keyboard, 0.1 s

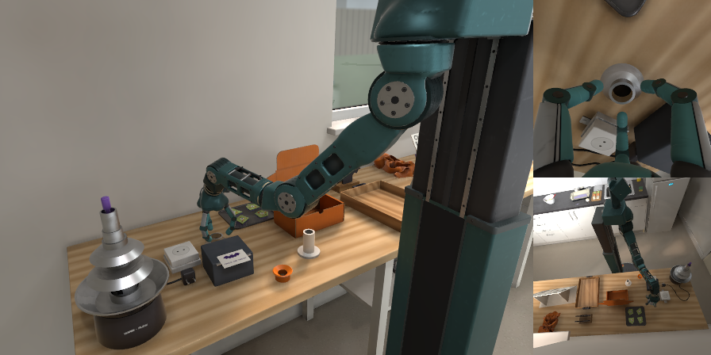R -185 560 981, 0 100 0, 58 0 -82, 63, tips 0 -40 152, 34 20 152, -34 20 153. Base. Camera 1387, -1 36 93, 100 3 0

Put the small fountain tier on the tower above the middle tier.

> f4 x7 index 1 1 1 middle -1 1 0
